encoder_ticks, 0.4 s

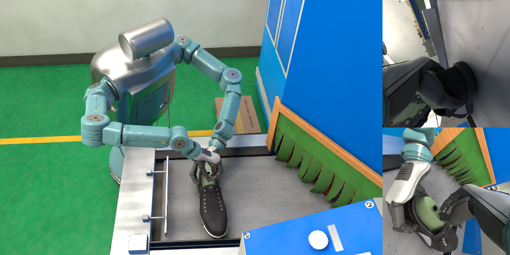R joints 135 37 -117 91 95 -41 1, 684 -159 128, 19 -15 -97, 65 76 1, 7, tips 10 36 124, 21 57 125, 4 58 125. L joints 98 10 -92 71 124 -22 -120, 656 -150 52, 68 -54 -49, 62 79 0, 67, tips 15 0 124, 21 -81 125, 4 -82 125. Torso joints 90. Camera 1135 -699 1135, -49 49 -73, 73 69 -3
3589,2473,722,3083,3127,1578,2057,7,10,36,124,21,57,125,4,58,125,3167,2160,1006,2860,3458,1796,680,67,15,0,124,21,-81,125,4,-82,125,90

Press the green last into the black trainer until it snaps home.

3594,2474,728,3081,3132,1561,2048,51,22,12,123,21,77,125,4,76,125,3168,2159,1005,2860,3458,1797,681,52,19,-43,119,20,-55,119,4,-72,123,89
